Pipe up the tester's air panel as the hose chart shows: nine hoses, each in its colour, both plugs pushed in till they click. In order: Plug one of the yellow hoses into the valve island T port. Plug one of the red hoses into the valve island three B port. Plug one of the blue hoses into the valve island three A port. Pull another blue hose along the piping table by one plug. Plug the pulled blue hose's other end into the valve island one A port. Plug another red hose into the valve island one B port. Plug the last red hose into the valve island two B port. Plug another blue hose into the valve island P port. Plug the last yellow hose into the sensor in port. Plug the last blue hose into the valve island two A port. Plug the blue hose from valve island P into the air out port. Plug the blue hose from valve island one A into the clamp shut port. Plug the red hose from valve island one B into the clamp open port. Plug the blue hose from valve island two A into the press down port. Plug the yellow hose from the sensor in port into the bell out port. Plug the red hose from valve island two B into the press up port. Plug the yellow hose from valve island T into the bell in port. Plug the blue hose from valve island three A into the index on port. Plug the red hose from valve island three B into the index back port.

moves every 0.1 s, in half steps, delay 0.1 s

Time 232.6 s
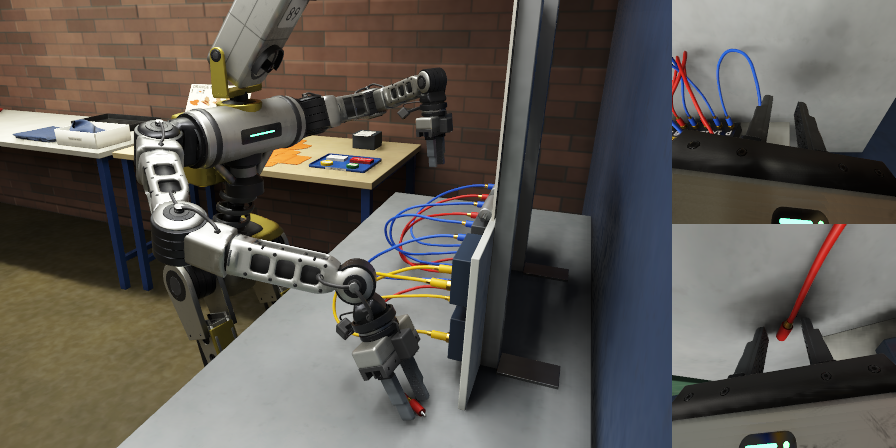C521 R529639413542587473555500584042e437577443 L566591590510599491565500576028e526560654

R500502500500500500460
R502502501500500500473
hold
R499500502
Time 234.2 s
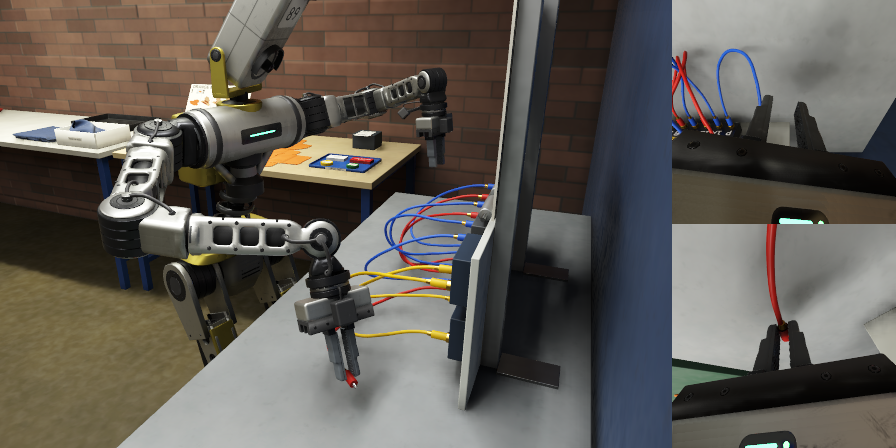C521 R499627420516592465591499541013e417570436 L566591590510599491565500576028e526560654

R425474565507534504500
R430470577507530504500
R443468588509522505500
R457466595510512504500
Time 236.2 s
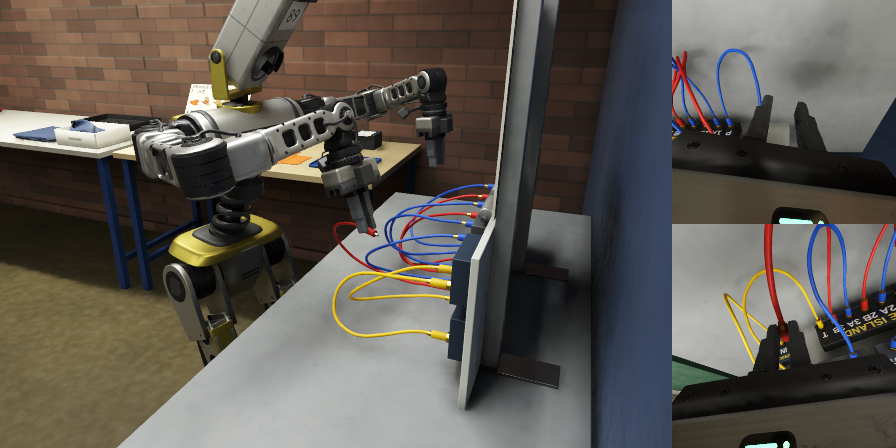C521 R516594484530593477565498576013e449551446 L566591590510599491565500576028e526560654

R589484477489468488500
R586496477489472488500
R576516476492482491500
R562530477497490495500
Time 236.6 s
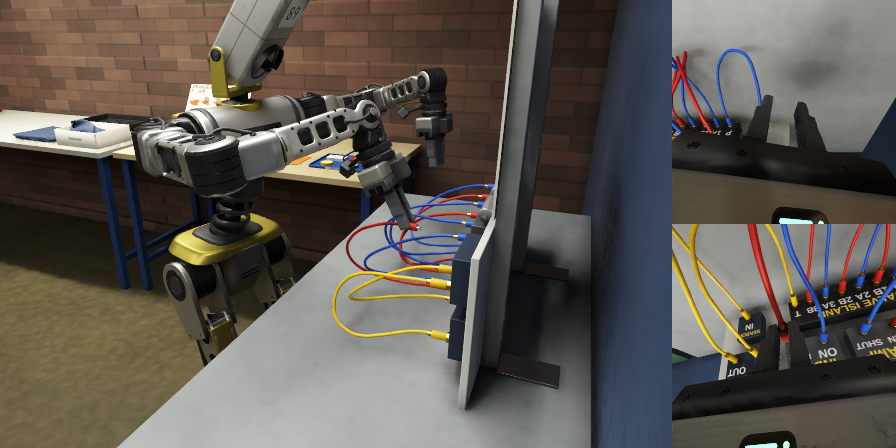C521 R537591479543588479544500590013e455553450 L566591590510599491565500576028e526560654

R545538481
R532534485
R517520493
R505506497
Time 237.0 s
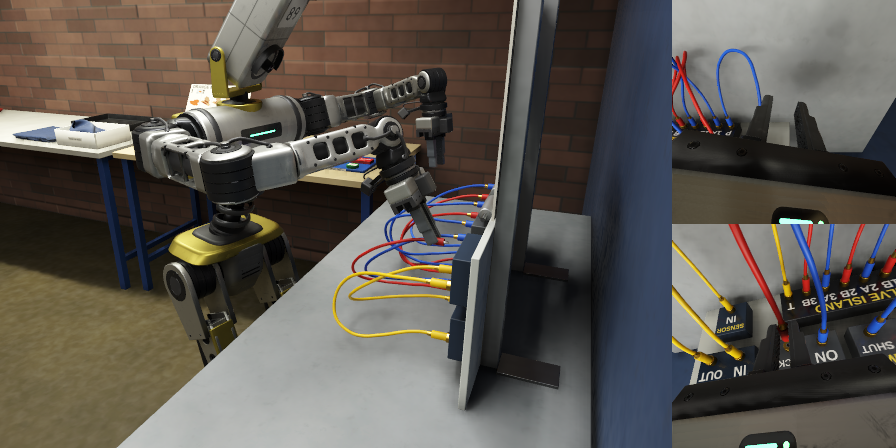C521 R546598475545587479542500591013e458556452 L566591590510599491565500576028e526560654

hold
hold
hold
hold
R505500494502498501500
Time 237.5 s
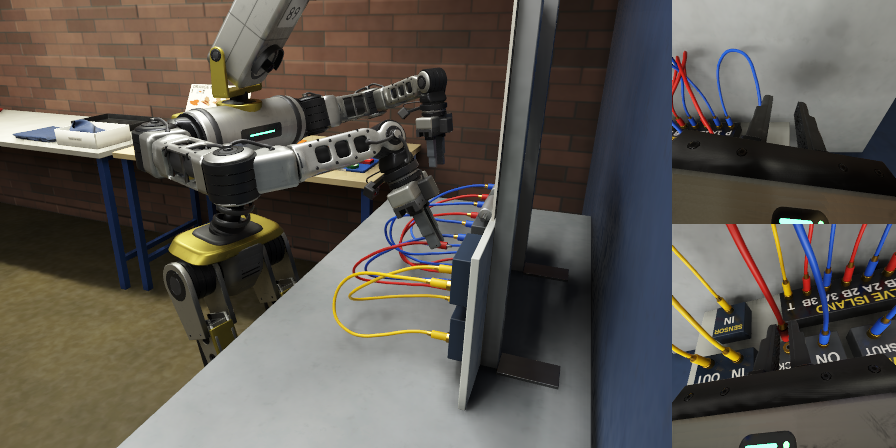C521 R546598475545587479542500591013e458556452 L566591590510599491565500576028e526560654

R512500489502496504500
R516502487
R519500490502498501500
R518500492
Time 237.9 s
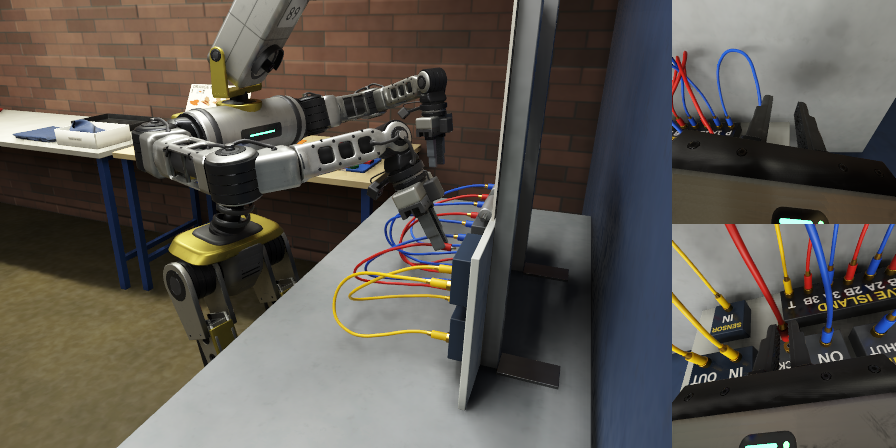C521 R549598473544588481540500592013e459557454 L566591590510599491565500576028e526560654

R515500492
R514500493500500500500
R517500493
R518500492498500499500
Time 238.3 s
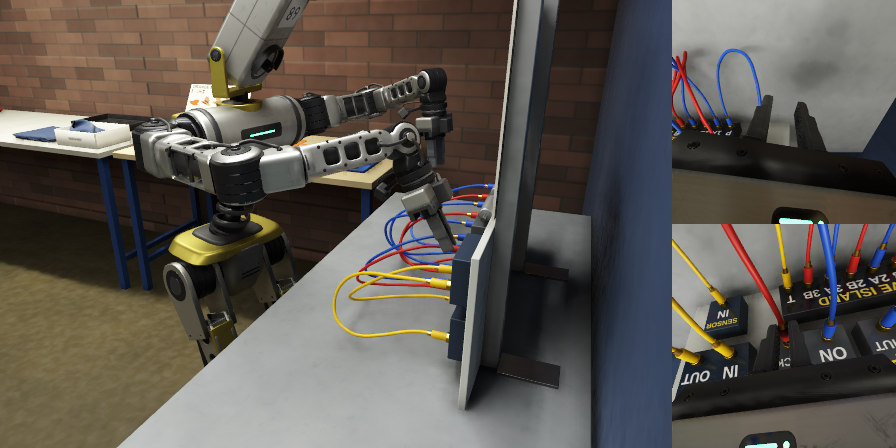C521 R552598471544588482539499592013e461557455 L566591590510599491565500576028e526560654

R522500490498500496500
R525500487497500495500
R527500487
R522500490
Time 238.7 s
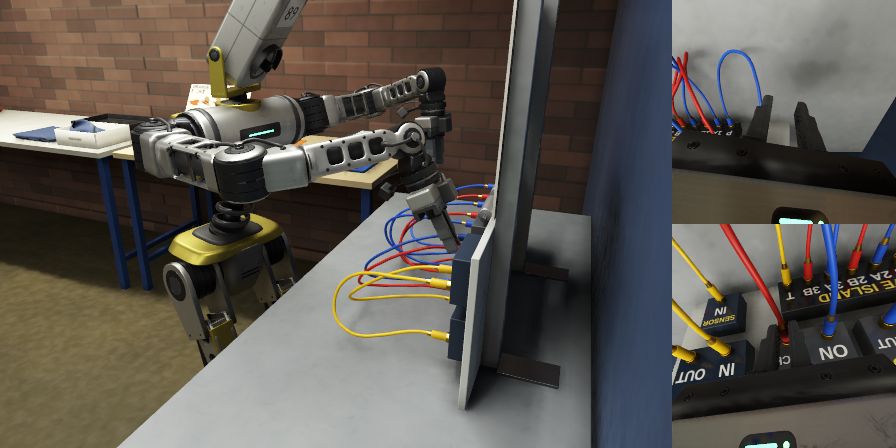C521 R554598470544588481539500592013e462557457 L566591590510599491565500576028e526560654

R519500490498500493500
R511500494500500494500
R503500497500500497500
R500500500
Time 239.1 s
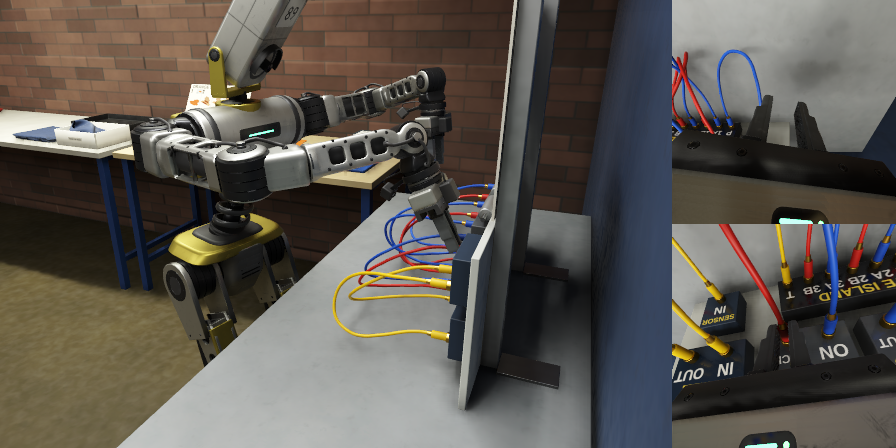C521 R554598470543588481540500592012e463557457 L566591590510599491565500576028e526560654

R497500500
hold
R499500502
hold
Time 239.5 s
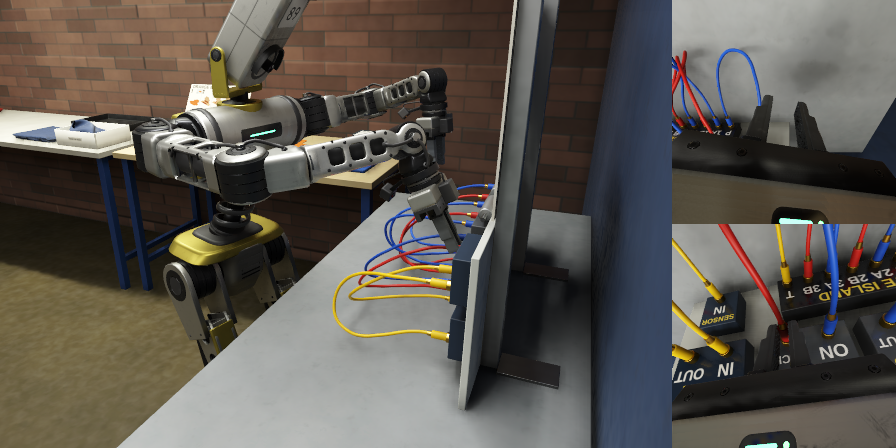C521 R554598470544588481540500592012e462557456 L566591590510599491565500576028e526560654

hold
R497500500502500501516 L493500526
R495496503 L485500554
R483474507e491482492 L480500575
R470452514e483470486 L479500582
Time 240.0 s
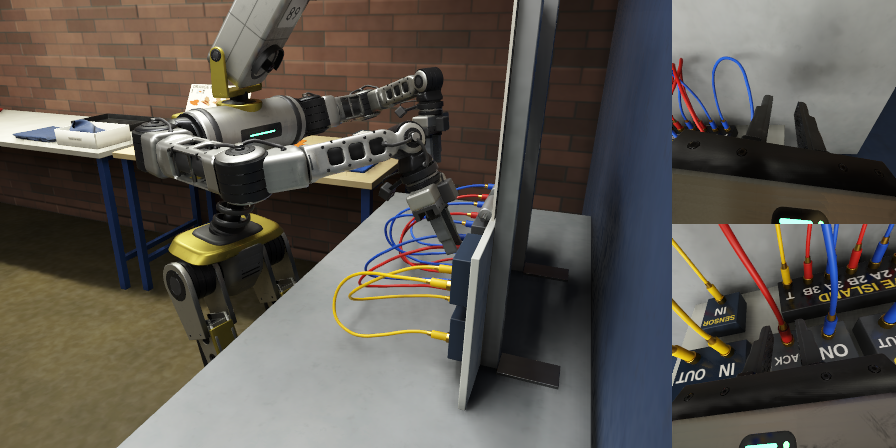C521 R552596471543588482540500592028e461556455 L564591599510599491565500576028e518563659

R445442524500502503500e471466478 L483500572
R423446528503506505500e465468473 L487500552e457504519
R404460513505508507500 L493500526e475494510
R395476493506508508500
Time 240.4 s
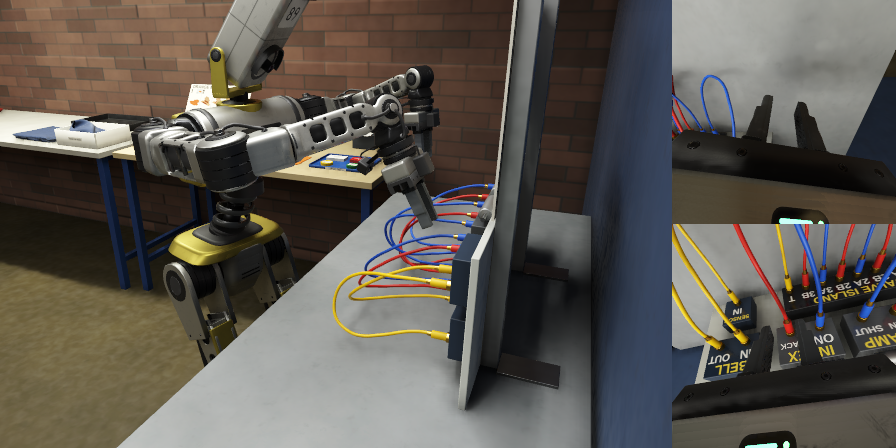C521 R537585476541589482543499590028e453549449 L561591611510599491565501576028e508564663

R392494472505508510500
R395504459505508510500
R397508454505506510500
R397510451505506510500
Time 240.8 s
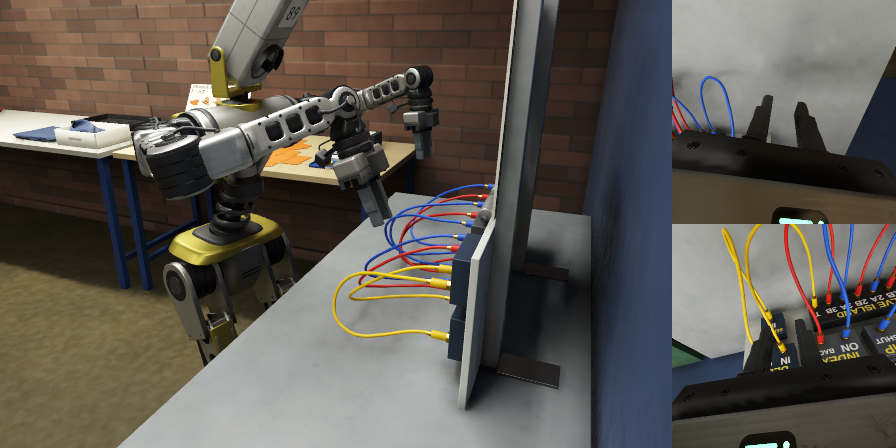C521 R515585468535592483547499588028e436550440 L561591611510599491565500576028e508564663

R396510449505508510500
R397510451506508508500e395506478
R397510451505508507500
R397510451503506508500
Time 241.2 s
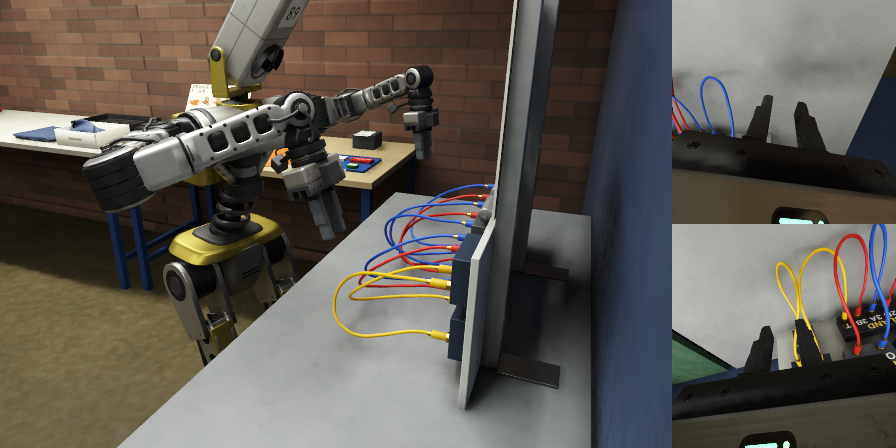C521 R495586459530594485551498586028e420552436 L561591611510599491565500576028e508564663

R397508451505506510500
R397508451505508510500
R397508451505508510500
R399508452503508508500
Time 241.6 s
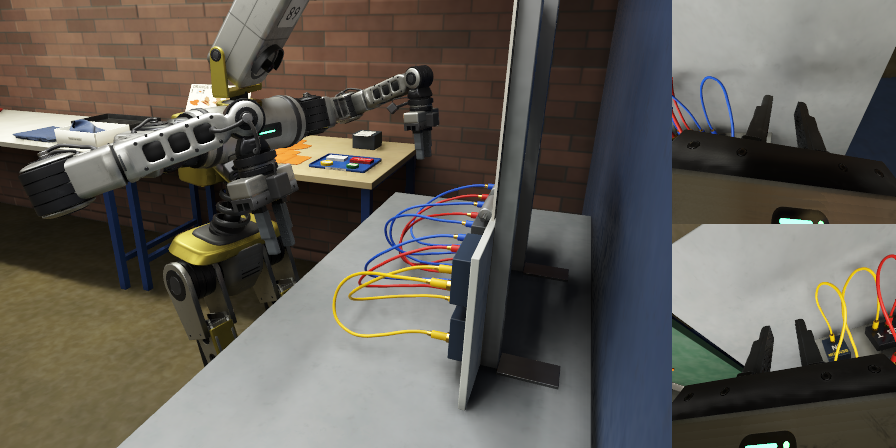C521 R471588447523596486556498583028e391555437 L561591611510599491565500576028e508564663

R399508452505506507500
R399508452506506508500
R397508451505508510500
R399508452503508508500
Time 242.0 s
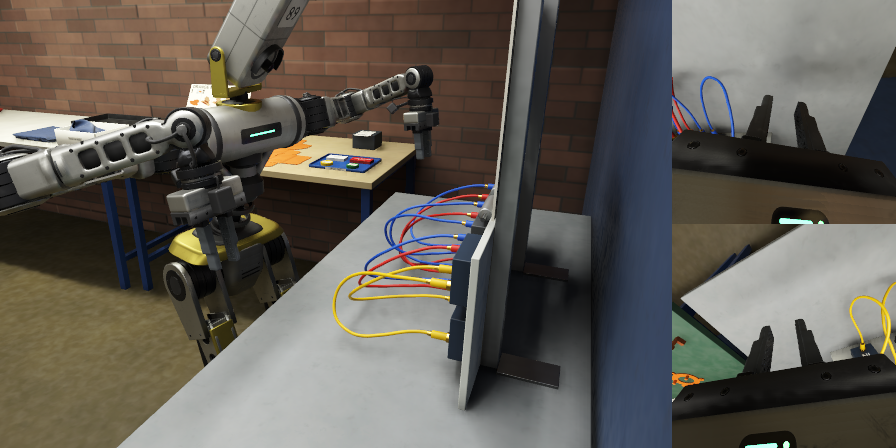C521 R452590438518598489560498580028e375556444 L561591611510599491565500576028e508564663

R406508456503506508500
R415506461503506505500
R428506467503506505500
R443504472e471504525
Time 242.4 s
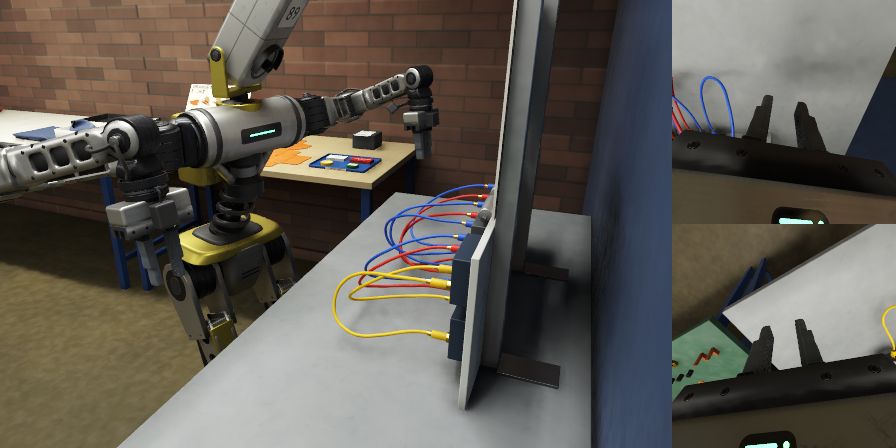C521 R430591429513599491564499577028e358556456 L561591611510599491565500576028e508564663

R468502482502502504500e487508512
hold
R500500500
hold
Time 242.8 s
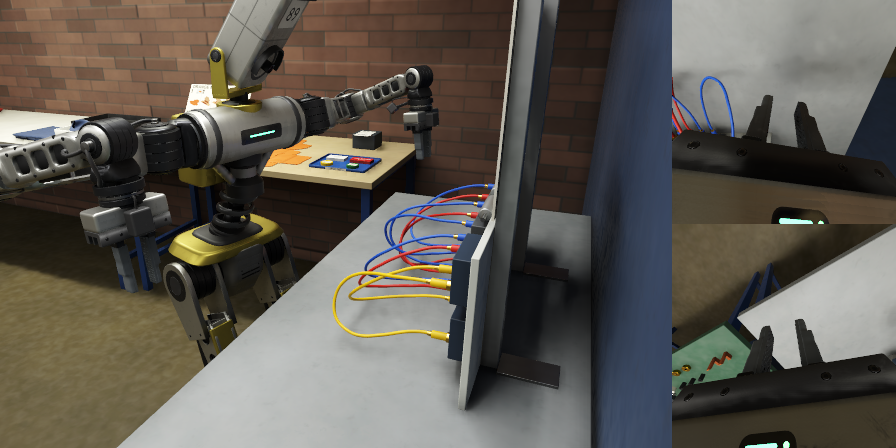C521 R426592426511599492565499576028e356557458 L561591611510599491565500576028e508565663

hold
hold
hold
hold
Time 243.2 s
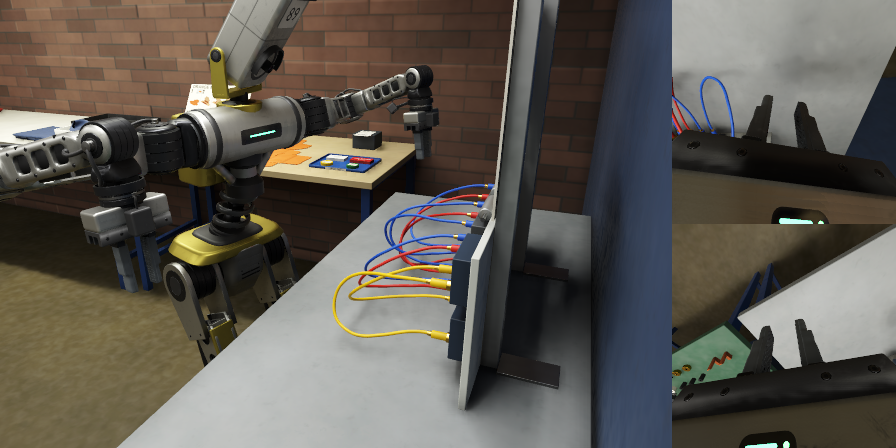C521 R426592427511599492565499576028e356557458 L561591611510599491565500576028e508565663

hold
hold
hold
hold
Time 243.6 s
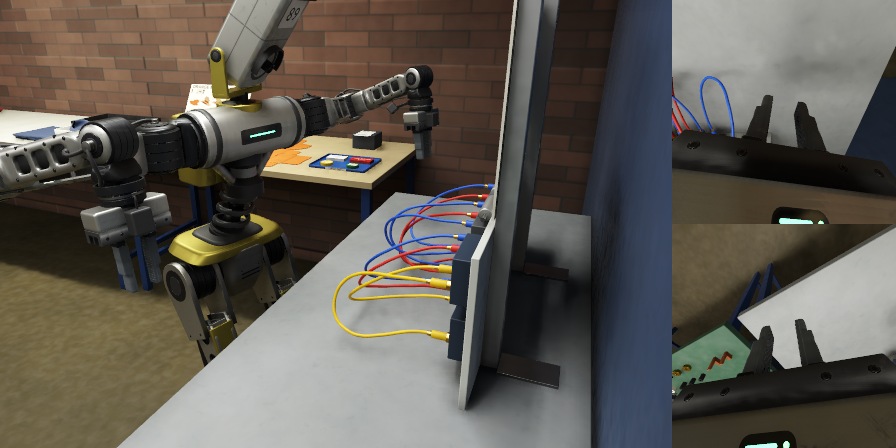C521 R426592427511599492565499576028e356557458 L561591611510599491565500576028e508565663

done
